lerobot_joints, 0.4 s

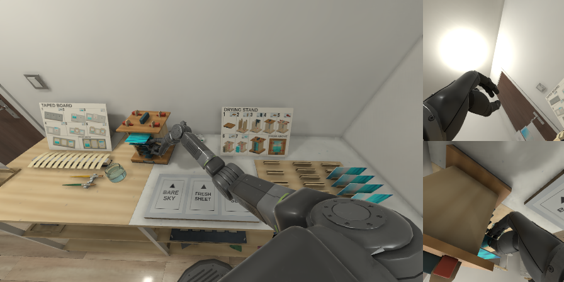R joints 49 1 -17 52 51 -61 135, 690 -10 173, 61 79 -1, -5 3 -100, 0, tips 15 39 124, 25 52 126, 6 53 125, -10 43 56, -21 39 53. L joints -5 21 33 77 -12 51 30, 438 534 203, 98 18 0, -3 15 -99, 13, tips 15 -33 124, 24 -61 126, 6 -61 125, -10 -40 66, -22 -39 60. Torso joints 392. Base. Head -29 42. Camera 65 -38 672, 65 -36 -67, -48 -88 0
{"right_j1.pos": 48.5, "right_j2.pos": 1.0, "right_j3.pos": -17.0, "right_j4.pos": 52.4, "right_j5.pos": 51.0, "right_j6.pos": -60.8, "right_j7.pos": 135.4, "right_grip.pos": 0, "right_thumb_x.pos": 14.8, "right_thumb_y.pos": 39.3, "right_thumb_z.pos": 124.2, "right_index_x.pos": 24.7, "right_index_y.pos": 51.5, "right_index_z.pos": 125.9, "right_middle_x.pos": 6.1, "right_middle_y.pos": 53.0, "right_middle_z.pos": 125.1, "right_ring_x.pos": -10.3, "right_ring_y.pos": 42.9, "right_ring_z.pos": 55.8, "right_little_x.pos": -21.4, "right_little_y.pos": 38.9, "right_little_z.pos": 53.2, "left_j1.pos": -5.4, "left_j2.pos": 20.9, "left_j3.pos": 32.7, "left_j4.pos": 77.4, "left_j5.pos": -11.7, "left_j6.pos": 51.0, "left_j7.pos": 30.2, "left_grip.pos": 14, "left_thumb_x.pos": 15.1, "left_thumb_y.pos": -32.7, "left_thumb_z.pos": 124.4, "left_index_x.pos": 23.6, "left_index_y.pos": -60.7, "left_index_z.pos": 125.5, "left_middle_x.pos": 6.3, "left_middle_y.pos": -61.0, "left_middle_z.pos": 125.1, "left_ring_x.pos": -9.7, "left_ring_y.pos": -40.1, "left_ring_z.pos": 66.0, "left_little_x.pos": -21.6, "left_little_y.pos": -39.1, "left_little_z.pos": 59.7, "t1.pos": 392.4, "forward.pos": 0.0, "left.pos": 0.0, "turn_left.pos": 0.0, "pan.pos": -28.6, "tilt.pos": 41.8}

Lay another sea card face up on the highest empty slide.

{"right_j1.pos": 48.5, "right_j2.pos": 1.0, "right_j3.pos": -17.0, "right_j4.pos": 52.3, "right_j5.pos": 51.1, "right_j6.pos": -60.6, "right_j7.pos": 135.2, "right_grip.pos": 5, "right_thumb_x.pos": 14.4, "right_thumb_y.pos": 36.2, "right_thumb_z.pos": 124.0, "right_index_x.pos": 24.8, "right_index_y.pos": 55.7, "right_index_z.pos": 126.0, "right_middle_x.pos": 6.1, "right_middle_y.pos": 56.7, "right_middle_z.pos": 124.7, "right_ring_x.pos": -10.6, "right_ring_y.pos": 42.3, "right_ring_z.pos": 56.0, "right_little_x.pos": -21.4, "right_little_y.pos": 40.1, "right_little_z.pos": 53.1, "left_j1.pos": -5.4, "left_j2.pos": 20.9, "left_j3.pos": 32.7, "left_j4.pos": 77.4, "left_j5.pos": -11.7, "left_j6.pos": 51.0, "left_j7.pos": 30.2, "left_grip.pos": 13, "left_thumb_x.pos": 15.2, "left_thumb_y.pos": -32.3, "left_thumb_z.pos": 124.4, "left_index_x.pos": 23.4, "left_index_y.pos": -61.4, "left_index_z.pos": 125.6, "left_middle_x.pos": 6.3, "left_middle_y.pos": -60.8, "left_middle_z.pos": 125.4, "left_ring_x.pos": -9.8, "left_ring_y.pos": -40.1, "left_ring_z.pos": 65.8, "left_little_x.pos": -21.4, "left_little_y.pos": -39.1, "left_little_z.pos": 59.7, "t1.pos": 392.4, "forward.pos": 0.0, "left.pos": 0.0, "turn_left.pos": 0.0, "pan.pos": -28.6, "tilt.pos": 41.8}
